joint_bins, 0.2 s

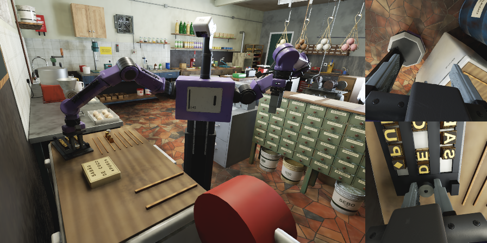R joints 127 24 -53 84 55 -61 63, 363 -655 63, 0 -1 -100, -83 55 0, 29. L joints 170 56 36 112 -10 -118 138, 400 290 338, 1 0 -100, 87 -50 1, 94. Torso joints 755. Base. Camera 1220 -46 562, -93 -6 -36, -8 100 3

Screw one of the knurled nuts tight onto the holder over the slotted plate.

136 133 133 128 111 132 52 79 128 128 128 127 128 128 128 255 127 128 128 128
